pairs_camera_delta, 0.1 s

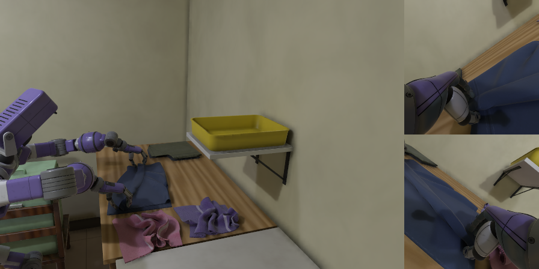R -354 308 1307, 20 90 38, 92 -31 25, 35, tips 15 22 124, 21 72 125, 4 72 125, -12 73 122. L -363 174 1728, 20 90 39, -91 32 -28, 35, tips 15 -22 124, 21 -72 125, 4 -72 125, -13 -73 122. Base. Camera 731, 4 -95 -30

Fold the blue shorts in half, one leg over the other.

R: position x=+1 y=-7 z=-1 rotation rx=-0.4 ry=-0.2 rz=+0.5 grip=-1 thumb thumb_x=+0 thumb_y=+2 thumb_z=+0 index index_x=+0 index_y=+0 index_z=+0 middle middle_x=+0 middle_y=+0 middle_z=+0 ring ring_x=+0 ring_y=-1 ring_z=+0 | L: position x=+1 y=-6 z=-2 rotation rx=+0.0 ry=+0.8 rz=+0.8 grip=+1 thumb thumb_x=+0 thumb_y=-1 thumb_z=+0 index index_x=+0 index_y=+1 index_z=+0 middle middle_x=+0 middle_y=+0 middle_z=+0 ring ring_x=+0 ring_y=+1 ring_z=+0 | base forward=+0 left=+0 turn_left=+0.0
